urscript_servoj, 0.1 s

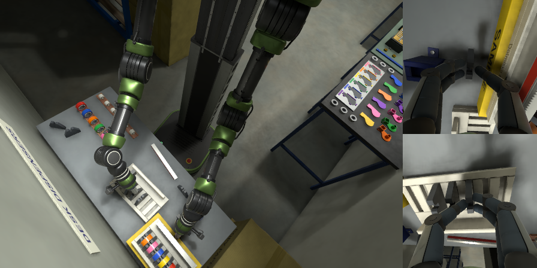R joints -19 33 43 43 -59 103, 632 41 913, 2 5 -100, -20 -98 -5, 7, tips 0 -12 145, 12 12 146, -12 12 146. L joints 11 19 64 12 -43 148, 642 339 902, 3 15 -99, 98 -19 0, 17, tips 0 18 145, 12 -17 147, -12 -17 147. Torso joints 806. Base. Camera 740 271 1916, -45 -10 -89, -51 84 17
servoj([-0.3300, 0.5777, 0.7474, 0.7495, -1.0233, 1.7920]) # right
rq_move(241) # right
set_thumb([0.000, -0.012, 0.145]) # right
set_index([0.012, 0.012, 0.146]) # right
set_middle([-0.012, 0.012, 0.146]) # right
servoj([0.1984, 0.3285, 1.1157, 0.2030, -0.7491, 2.5913]) # left
rq_move(220) # left
set_thumb([0.000, 0.018, 0.145]) # left
set_index([0.012, -0.017, 0.147]) # left
set_middle([-0.012, -0.017, 0.147]) # left
set_torso([0.806])
set_base([0.000, 0.000, 0.0000])

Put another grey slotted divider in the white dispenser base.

servoj([-0.3299, 0.5803, 0.7420, 0.7491, -1.0219, 1.7914]) # right
rq_move(255) # right
set_thumb([0.000, -0.006, 0.143]) # right
set_index([0.012, 0.006, 0.144]) # right
set_middle([-0.012, 0.006, 0.144]) # right
set_index([0.012, -0.016, 0.147]) # left
set_middle([-0.012, -0.016, 0.147]) # left
set_base([0.000, 0.000, 0.0001])
